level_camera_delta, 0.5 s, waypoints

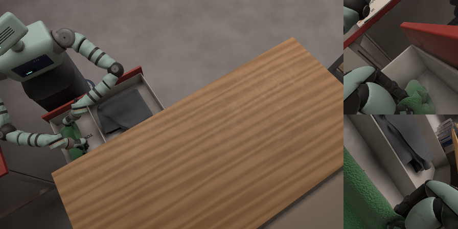R -552 1345 374, 2 97 -23, 86 10 49, 1, tips 13 25 104, 18 40 105, 4 37 105. L -661 1344 530, -14 99 8, 85 8 52, 4, tips 10 -27 105, 18 -42 105, 4 -44 106. Base. Camera 1424, -3 92 40, 100 3 0

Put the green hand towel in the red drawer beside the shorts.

R524527515508496486499t504536482i496477486m501489492 L524527515510503483496t508460479i496526484m501514492 B500500500
